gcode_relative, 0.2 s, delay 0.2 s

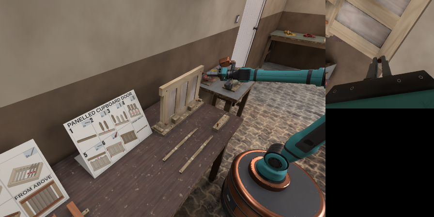R 642 12 289, 96 20 -21, 1 71 71, 12. Base. Camera 195 1075 774, 51 -64 -58, -77 -64 3

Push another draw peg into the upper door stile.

G91 G1 X0.0 Y0.0 Z0.0 A0.0 B0.0 C0.0 S0.0
